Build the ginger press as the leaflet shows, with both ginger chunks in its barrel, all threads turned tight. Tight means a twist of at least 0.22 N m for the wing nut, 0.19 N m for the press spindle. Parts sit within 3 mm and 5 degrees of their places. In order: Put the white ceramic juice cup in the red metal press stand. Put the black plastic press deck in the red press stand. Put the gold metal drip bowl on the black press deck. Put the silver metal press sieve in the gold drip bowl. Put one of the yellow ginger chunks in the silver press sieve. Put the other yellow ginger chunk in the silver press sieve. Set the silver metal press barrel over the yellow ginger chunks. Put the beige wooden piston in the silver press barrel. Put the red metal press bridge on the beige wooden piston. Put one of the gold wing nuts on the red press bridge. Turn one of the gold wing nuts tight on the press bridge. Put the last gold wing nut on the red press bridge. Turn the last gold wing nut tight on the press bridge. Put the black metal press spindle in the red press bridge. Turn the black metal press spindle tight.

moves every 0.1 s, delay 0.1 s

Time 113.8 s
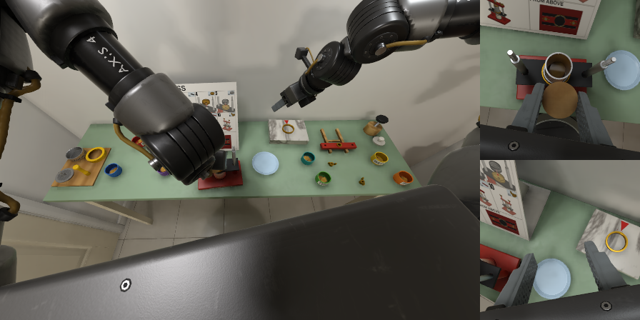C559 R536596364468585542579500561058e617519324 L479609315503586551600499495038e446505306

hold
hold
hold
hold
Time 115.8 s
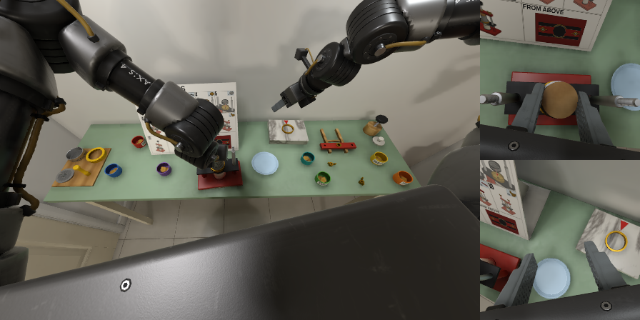C559 R536596364468585542579500561058e616519324 L478622329503586551600500495038e436520313

hold
L500500500
L500500500500500500515
hold
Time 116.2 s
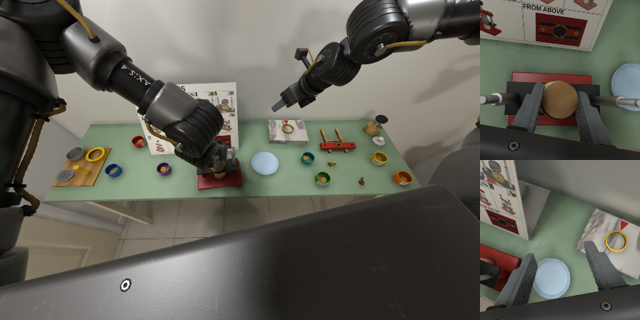C559 R536596364468585542579500561058e616519324 L478622329503586551600500495038e436520313

hold
hold
L500499499
L501494495
L501488489
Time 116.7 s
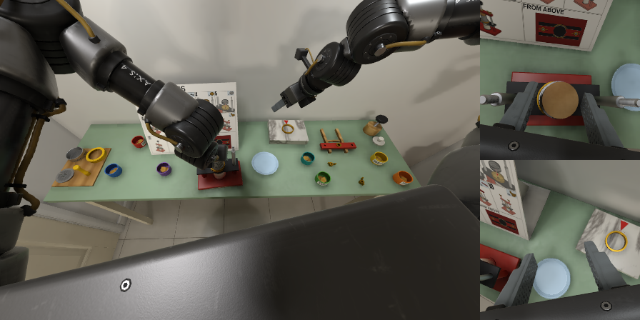C559 R536596364468585542579500561058e616519324 L478622329503586551600500495053e436520313

L502483482
L503480476
L504478472
L504479472
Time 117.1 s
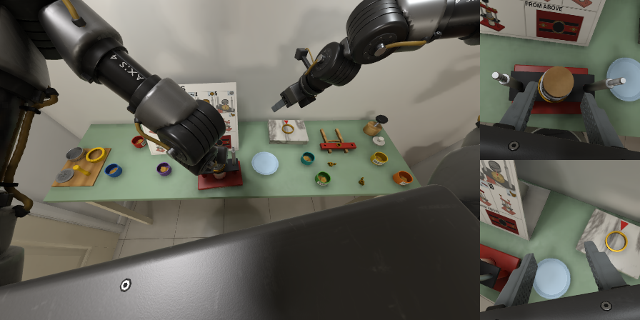C559 R536596364468585542579500561058e616519324 L479615322503586552600500495053e441512310

L502487482
hold
hold
hold
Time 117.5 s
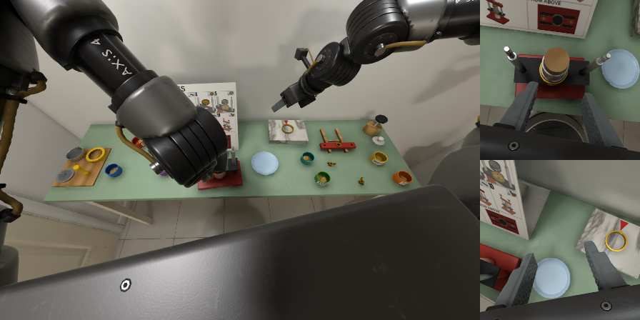C559 R536596364467585542579500561058e616519324 L480609315503586552600500495053e447505306

hold
L500500499
hold
L499500499
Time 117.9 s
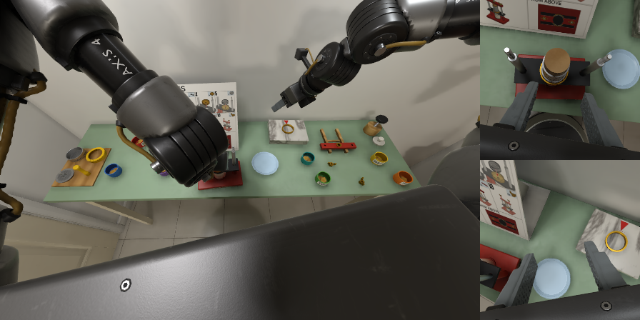C559 R536596364468585542579500561058e616519324 L480609315503586551600500495053e447505306

hold
hold
hold
R520511500500493499494 L489491515500501500500
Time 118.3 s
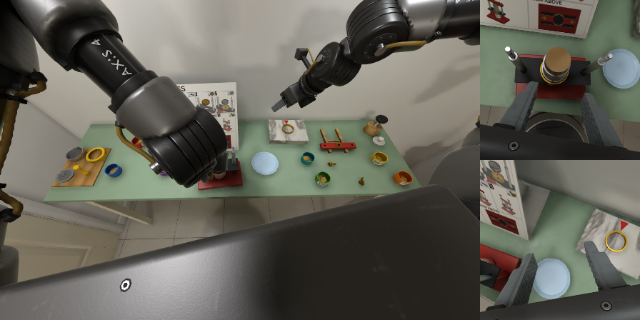C559 R536596364468585542579500561058e616519324 L480609314503586551600500495053e447505306

R539522501500487499500 L476482530500502500500e439493498
R548527502499484500500 L468480535500502500500e427494494
R548527502499484500500 L465482532500502500500e430498490
R548526501500484500500 L459484526500503500500
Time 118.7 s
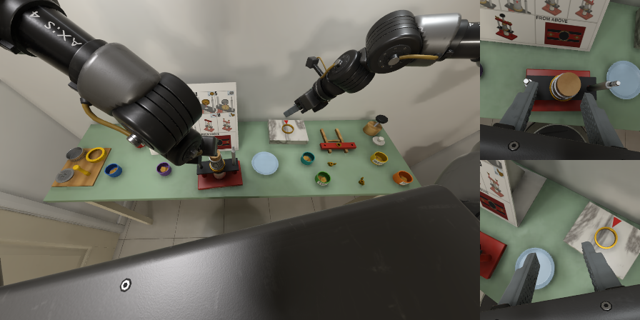C559 R552605365461585535567500575052e634532312 L469602326504586551600500493053e419503303

R546525501500484499500 L455487520501503500500
R546526501500484499500 L453491514501503500500
R547526501500484499500 L451495510500504500500
R548526501500485499500 L450497506500504500500
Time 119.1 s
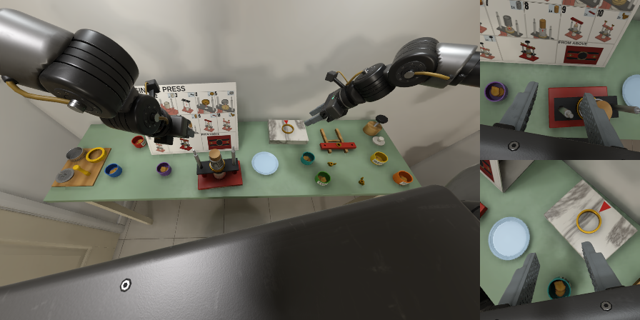C559 R570615366455586526550500587052e642540304 L453598334506585552599500489053e397506297

R548526502500485499500 L450498503501504500500e442515463
R549526501500484499500e501512499 L449498502501504500500e446516459
R548526501500484499500 L449498502500503500500e450518457
R547526501500484499500 L450499502500503500500e457519457
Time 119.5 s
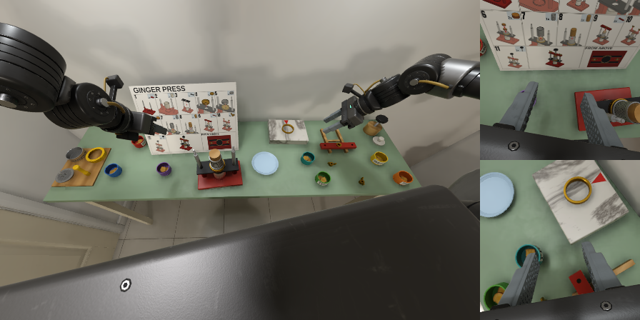C559 R591626366451586514528500596052e645545300 L431597335509585552598500483053e372513281

R548526502500484499500 L453499502500503500500e464518459
R548527502500484499500 L470499502501502500500
R545525502500486498500
R529516502500491499500
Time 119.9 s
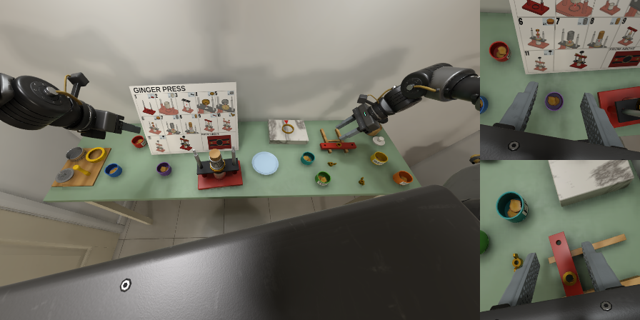C559 R612638367450586502505500600052e640548307 L413596336512585552598500479053e358520266

R511506501
hold
R499499499
R499499500
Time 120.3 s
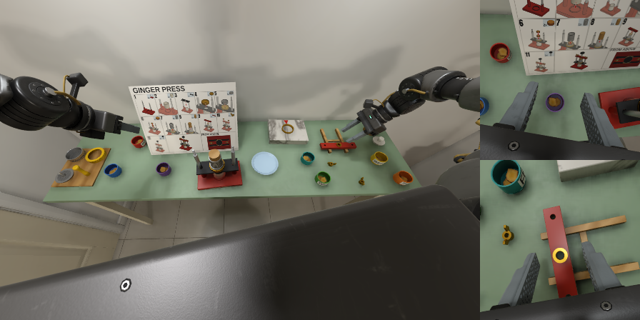C559 R619642367450587498497500600052e636549312 L413596336511585552598500479053e357520265

hold
hold
hold
hold
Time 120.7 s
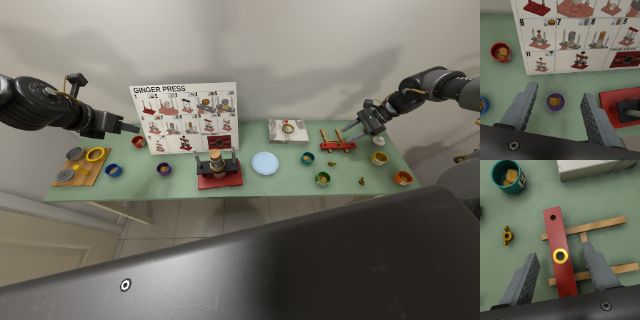C559 R619642367450587498497500600052e636549312 L413596336511585552598500479053e357520265

hold
L500500500
hold
hold
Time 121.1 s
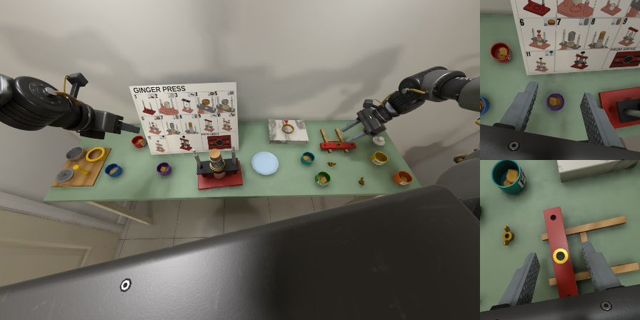C559 R619642367451587498497500600052e636549312 L413596336511585552598500479053e358520266

hold
R499515497
R498531495
R498536496
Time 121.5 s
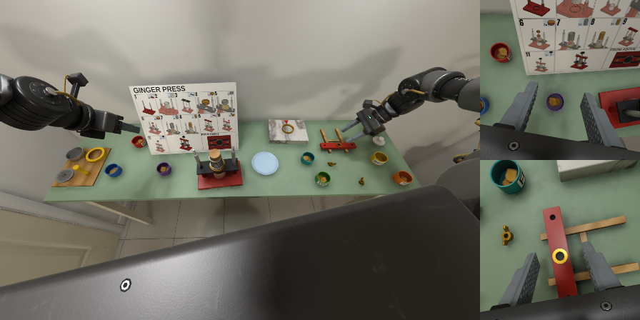C559 R619644367451587498497500600052e636550312 L413596336511585552598500479053e358520266

R500531498
R500520499
R500510500
R500504500
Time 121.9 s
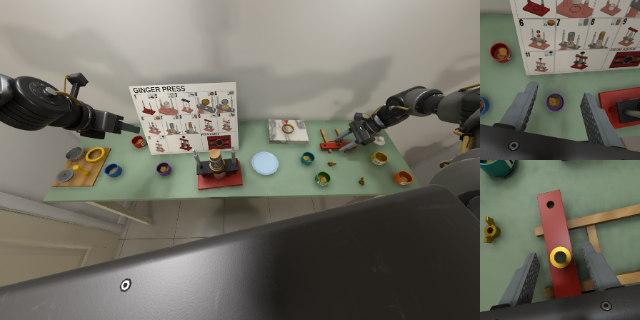C559 R618657366450587498497500600052e634559314 L413596336511585552598500479053e357520266

hold
R500500500
hold
hold
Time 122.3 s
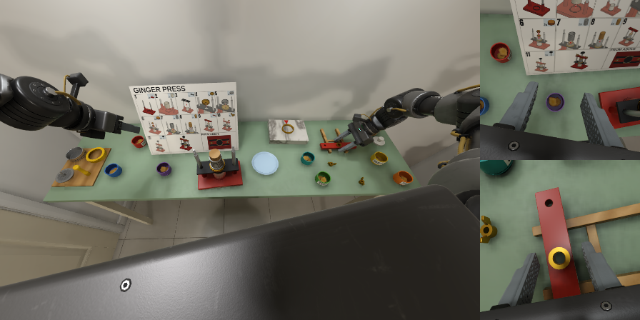C559 R618658366450587498497500600052e634559314 L413596336511585552598500479053e357520266

hold
R499499499
R499499499
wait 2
R500499500500500500466
hold
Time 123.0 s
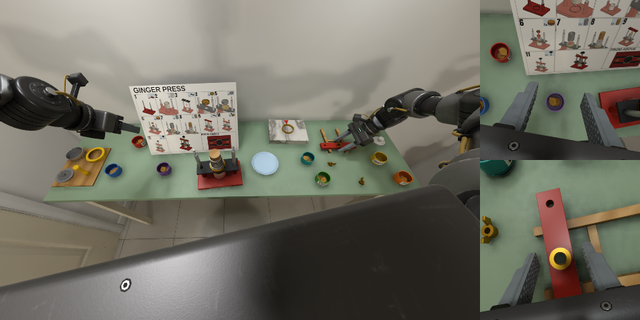C559 R618658366451587498497500600052e634559314 L413596336511585552598500479053e357520266

hold
hold
hold
hold
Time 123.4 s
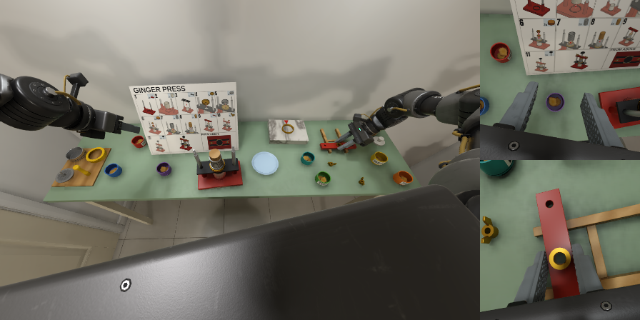C559 R618657366451587498497500600030e634558314 L413596336511585552598500479053e357520266

R499492499
R498476499
R491465498
R477464496
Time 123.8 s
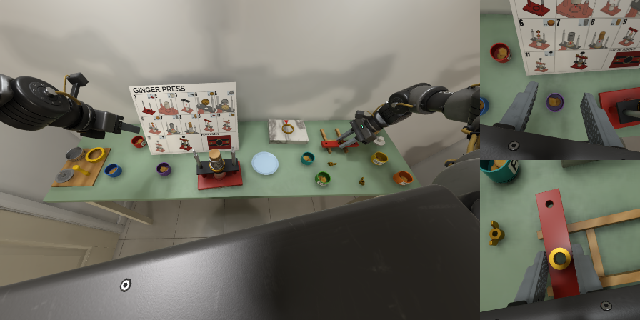C559 R617651365451587499497500600030e635555312 L413596336511585552598500479053e357520265

R462470494500499500500
R453478493
R448482493500498500500
R447483493
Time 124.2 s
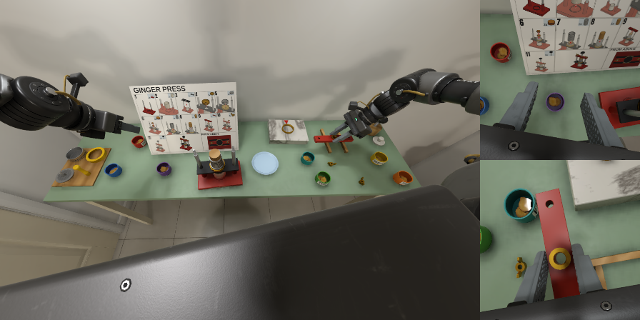C559 R601640363451587498496500600030e640549308 L413596336511585552598500479053e357520266

R446483492e497492504
R446483492500499501500
R447483492
R446483492
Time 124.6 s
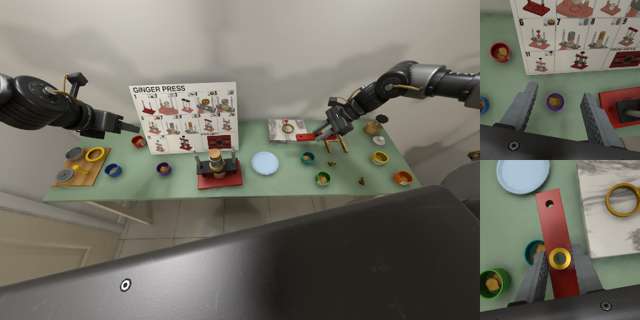C559 R578633360451587498494500600030e638545309 L413596336511585552598500479053e357520266

R447484492499499500500
R447484492500498500500
R447483492500498501500e479491521
R447483492e476490522
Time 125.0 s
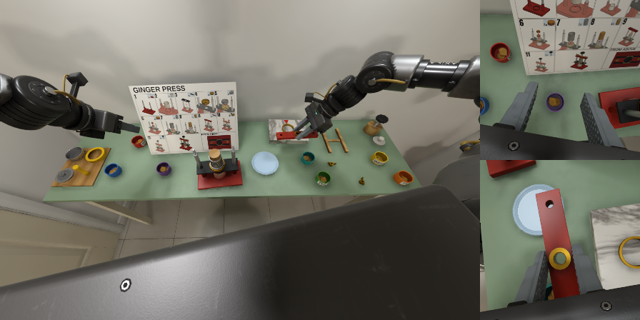C559 R555626356452587497493500600030e632543317 L413596336511585552598500479053e357520266

R447483492e473490523
R447484491500499500500e469491524
R446483492e467489524
R446483492500499500500
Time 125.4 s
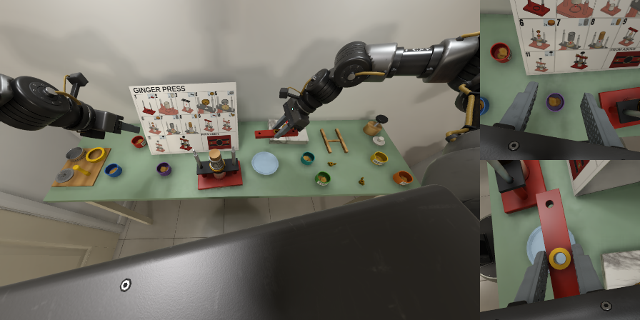C559 R532619352452587496491500600030e620539327 L413596336511585552598500479053e357520266

R447483492500499500500
R447483492500498501500
R447483492 L500499500
R447484492e454488516
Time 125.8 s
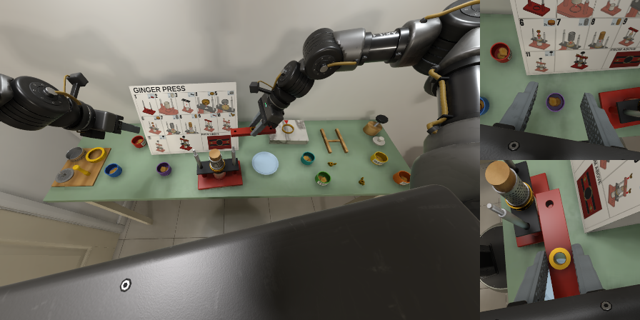C559 R509613349451587495489500599030e603535336 L413596336511585552598500479053e358520266

R447483492500499500500e452486513
R447483491e451487510
R447483491e451489507
R447483492501499501500e450488504
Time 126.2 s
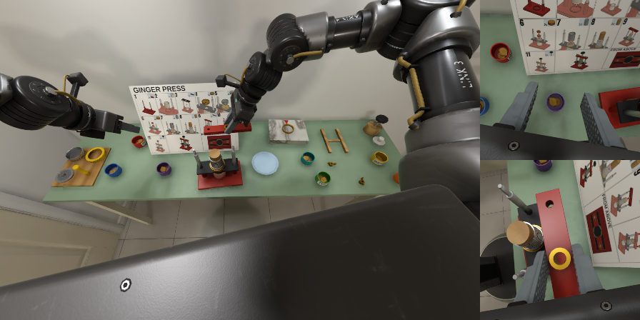C559 R486606345452587494488501599030e582530342 L413596336511585552598500479053e358520266

R459487494e462492502
R481493497
R497498499
hold
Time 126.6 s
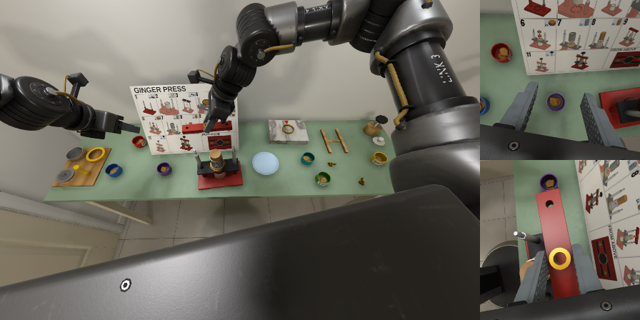C559 R472602343451587494488500599030e567527343 L413596336511585552598500479053e358520266

hold
hold
R507501477500499500500
R514503458
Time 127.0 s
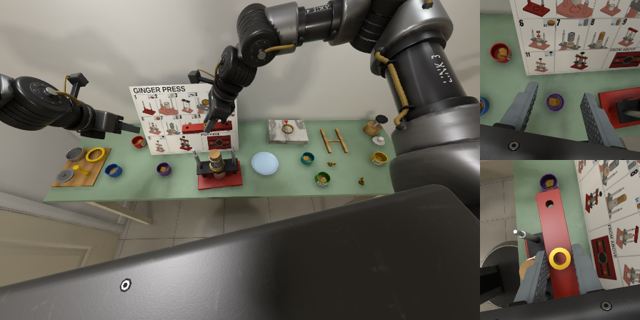C559 R472602342451587494488500599030e567527343 L413596336511585552598500479053e358520266

R514507462
R509511476
R505512488
R502511494
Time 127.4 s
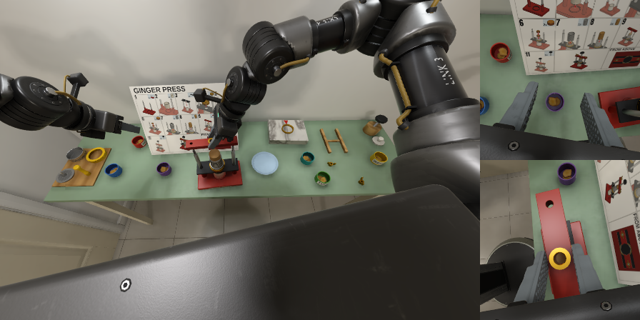C559 R477606329451587494487499599030e569528344 L413596336511585552598500479053e357520266

R500510498
R500509499
R501505499
hold
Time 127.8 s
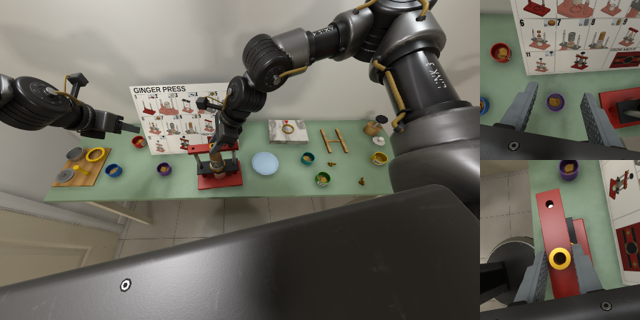C559 R477610328451587494487500599030e570532344 L413596336511585552598500479053e358520266

hold
hold
R500507500
R500514500
R500514500
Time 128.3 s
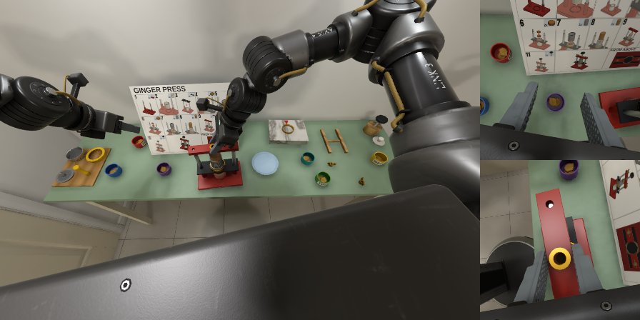C559 R478611328451587494487500599030e570533344 L413596336511585552598500479053e358520266

R500508500
R500503500
hold
hold
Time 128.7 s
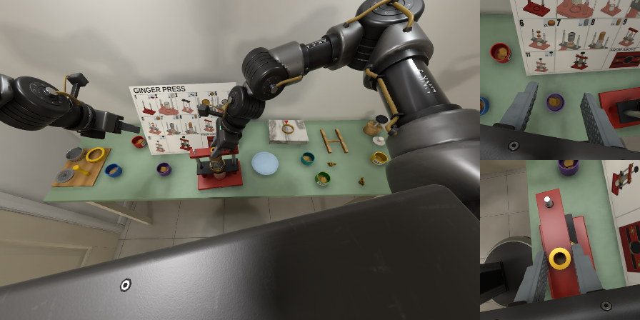C559 R477615328451587494487500599030e569537345 L413596336511585552598500479053e358520266

hold
R501500500500500500513
hold
hold
R500500499
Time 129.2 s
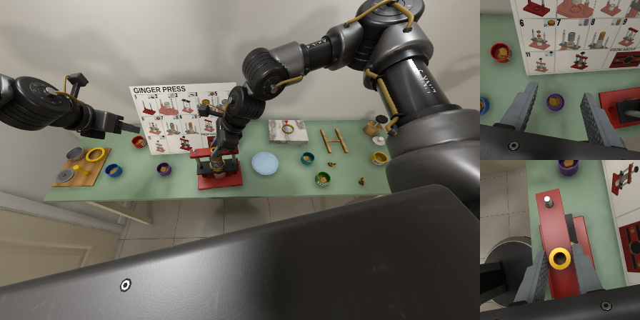C559 R477616328451587494487500599032e569537345 L413596336511585552598500479053e358520266

R500497499e499494499
R500484499
R501470496
R502465485
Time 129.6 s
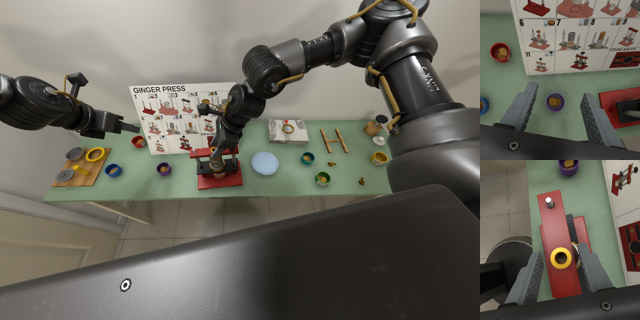C559 R477613327451587494487500599043e569533344 L413596336511585552598500479053e358520266

R503470476
R502482482
R500494493
R500500500
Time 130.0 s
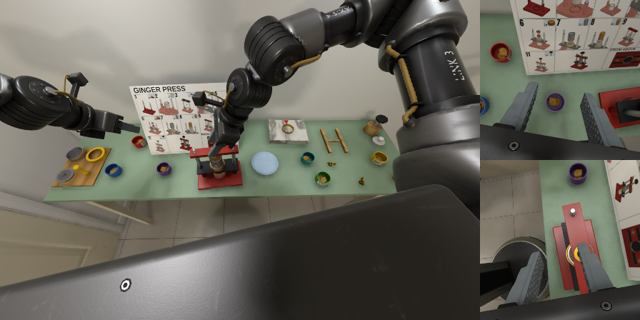C559 R478600320451587494487499599043e569524343 L413596336511585552598500479053e357520266

hold
hold
hold
R520504508500501500497
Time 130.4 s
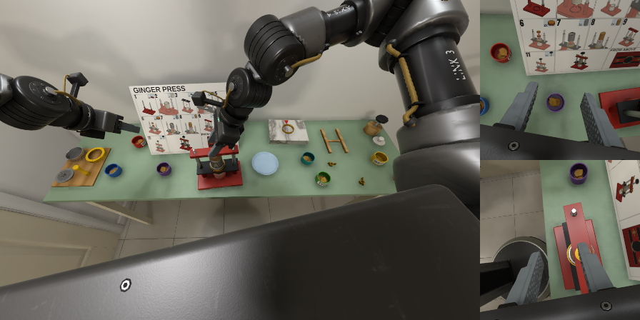C559 R478600320451587494487500599043e569524342 L413596336511585552598500479053e357520265

R541509517500502500500e546508496
R551511521499503500500e555509492
R551510520499503500500
R550510520500503500500
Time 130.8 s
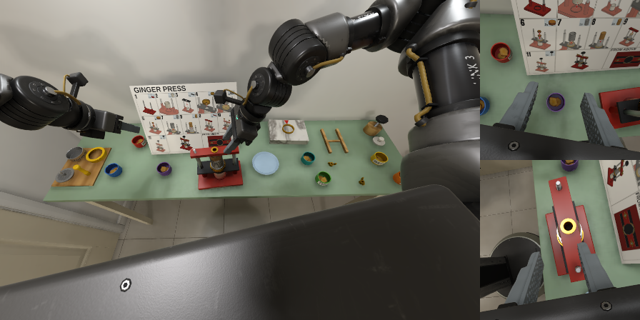C559 R495604327451587495490500600043e591528339 L413596336511585552598500479053e357520265

R547510520500503499500
R547511520500504499500
R548511520500504500500e546510477
R550512519500503500500
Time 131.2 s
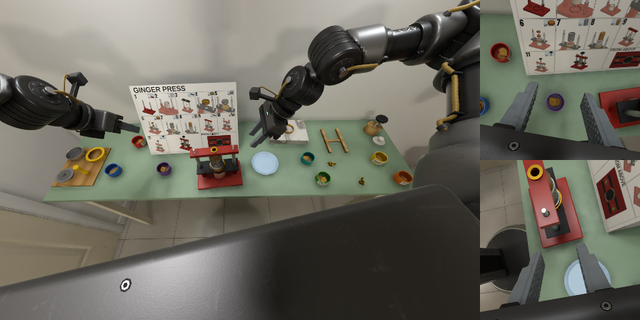C559 R513608335451587497495500600040e607533334 L413596336511585552598500479053e358520266

R550512518500503500500
R549514515500503499500
R549515513500503499500
R549517509500503500500
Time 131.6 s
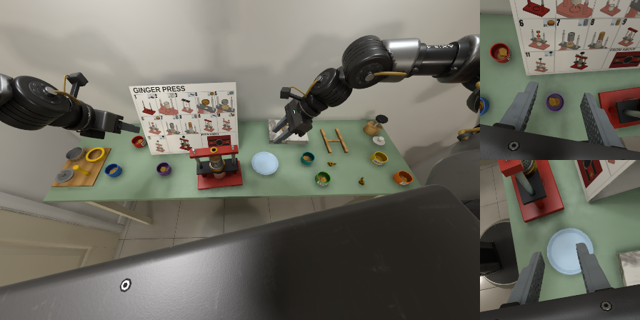C559 R534613343451587499499500600040e625538322 L413596336511585552598500479053e357520266

R549519506500504500500
R549521503500504500500e525510470
R549522500500503499500
R548522499500503499500
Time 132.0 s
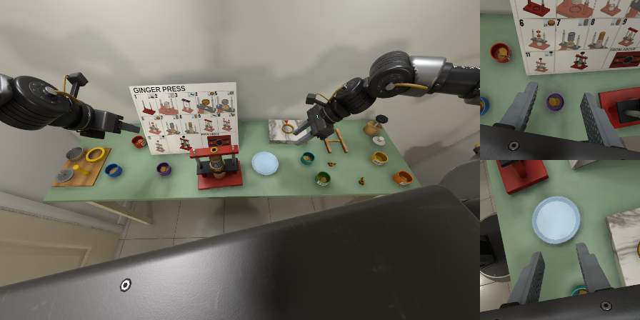C559 R555621346450587502504501600040e638544309 L413596336511585552598500479053e357520266

R548523498500503500500
R548524497500503500500
R549524497500503500500
R548523498501504500500
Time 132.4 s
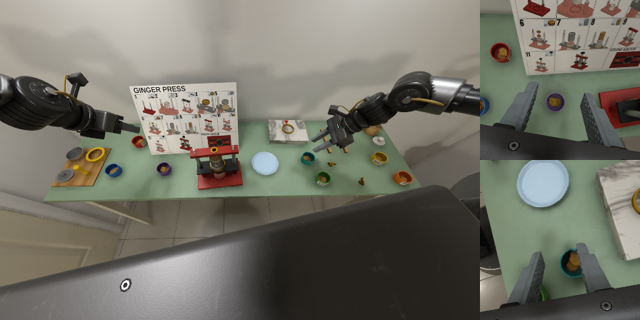C559 R577631345451587503508501600040e647549296 L413596336511585552598500479053e358520266

R548523497500504499500
R548523497500503499500
R545522498500503500500
R527514498
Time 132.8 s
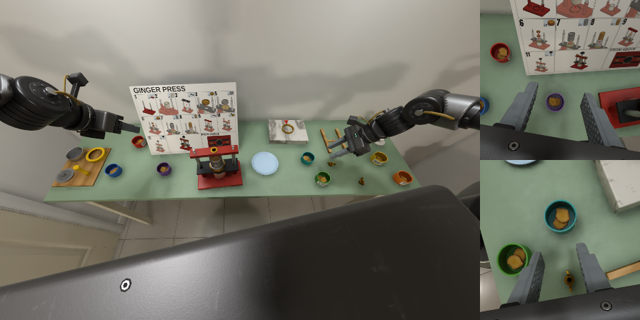C559 R597642344451587506513500599040e651552287 L413596336511585552598500479053e357520266

R509504499
hold
R499499500
hold
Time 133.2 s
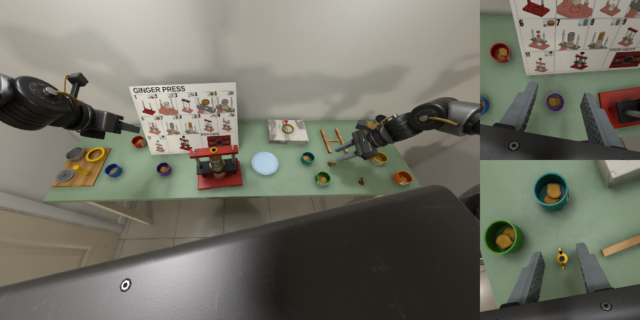C559 R604645344451587507515501599040e652553285 L413596336511585552598500479053e357520266

hold
R499517498
R498532496
R499536496
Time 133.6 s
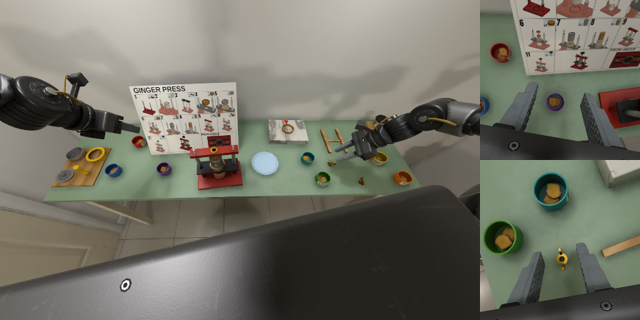C559 R604650343451587507515501599040e651554288 L413596336511585552598500479053e357520266

R500530499
R500520499
R500511500
R500504500
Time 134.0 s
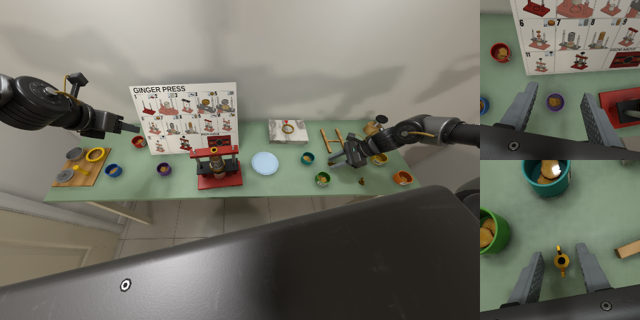C559 R604660342451587507515501599040e649557291 L413596336511585552598500479053e357520266

hold
hold
R500500500500500500468
hold
hold
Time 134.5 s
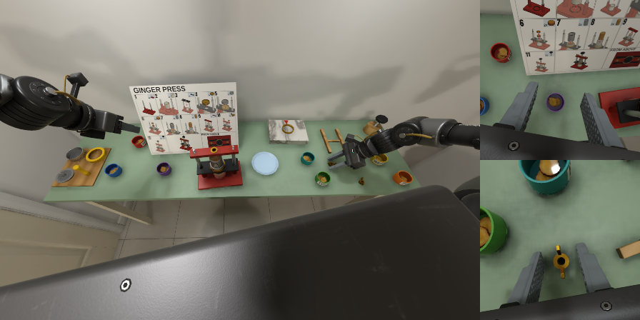C559 R604661342451587507515500599040e649557292 L413596336511585552598500479053e357520266

hold
hold
hold
R499491500
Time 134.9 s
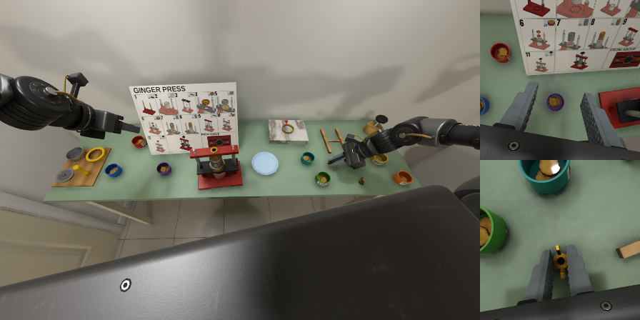C559 R604662342451587507515501599017e649557292 L413596336511585552598500479053e357520266

R499476500
R492467499
R479466496
R465471495500499500500
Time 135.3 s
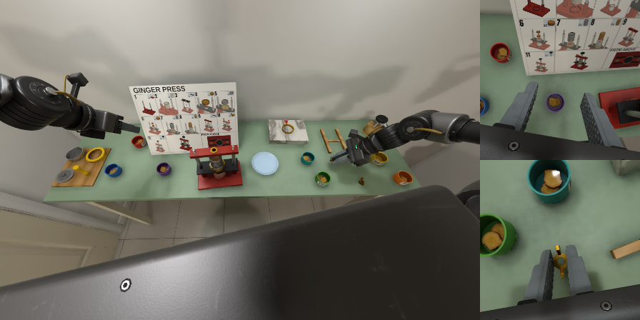C559 R603653342451587507515500599017e651555288 L413596336511585552598500479053e357520266

R454478495500498500500
R449484495500498500500
R448485494500498500500
R448484494e489495525
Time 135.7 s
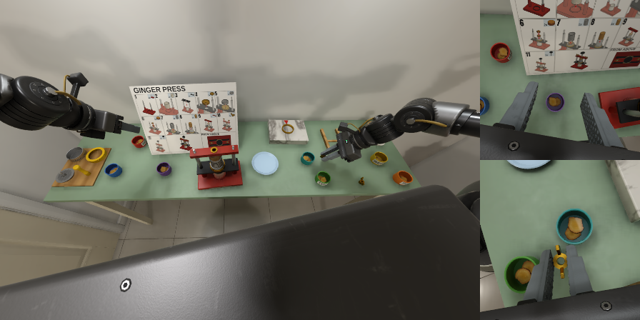C559 R585643340451587507513500599017e650553290 L413596336511585552598500479053e357520266

R449484494500499501500e486493528
R448483494500498501500
R448484493
R448484493500498500500
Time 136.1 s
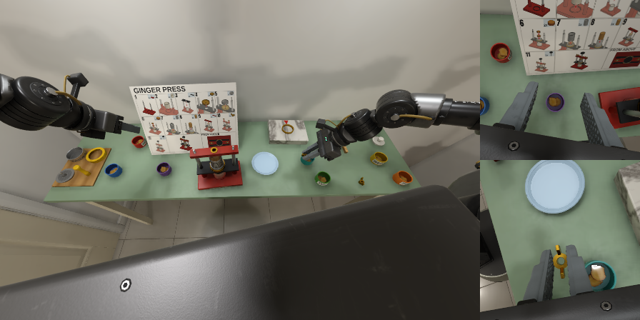C559 R562636337451587506511500599017e644551302 L413596336511585552598500479053e357520266

R448484493
R448483494500499500500e465489539
R449481494500498500500
R450479494
